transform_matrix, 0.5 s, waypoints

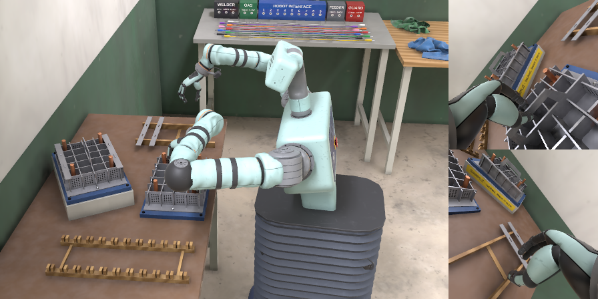R 519 -312 170, 0 0 -100, 92 40 0, 31, tips 13 17 104, 18 61 105, 3 61 105. L 469 67 120, 9 2 -100, -99 -6 -9, 0, tips 12 -34 104, 17 -45 105, 3 -45 106. Base. Camera 18 1536 1105, 17 -84 -52, -98 -20 0
right matrix: -0.396 0.918 0.000 0.519 0.918 0.396 0.005 -0.312 0.004 0.002 -1.000 0.170; gripper: 0.031; thumb: 0.013 0.017 0.104; index: 0.018 0.061 0.105; middle: 0.003 0.061 0.105
left matrix: 0.065 -0.994 0.088 0.469 -0.998 -0.063 0.019 0.067 -0.013 -0.089 -0.996 0.120; gripper: 0.000; thumb: 0.012 -0.034 0.104; index: 0.017 -0.045 0.105; middle: 0.003 -0.045 0.106
base: 0.000 0.000 0.000

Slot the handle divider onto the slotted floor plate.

right matrix: -0.396 0.918 0.000 0.520 0.918 0.396 0.004 -0.312 0.004 0.002 -1.000 0.170
left matrix: 0.065 -0.994 0.088 0.470 -0.998 -0.064 0.018 0.066 -0.013 -0.089 -0.996 0.112; thumb: 0.012 -0.032 0.105; index: 0.017 -0.046 0.105; middle: 0.003 -0.046 0.106
